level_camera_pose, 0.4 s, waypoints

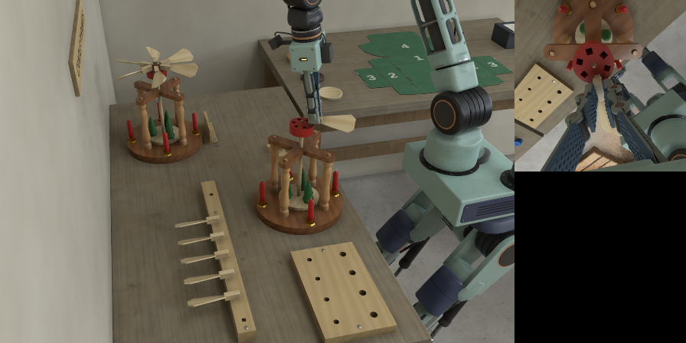R 130 620 1113, 14 99 -4, 29 0 96, 11. Base. Camera 900, 0 58 82, 100 1 0
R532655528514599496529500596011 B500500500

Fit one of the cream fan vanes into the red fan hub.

R532657528514599496529500596027
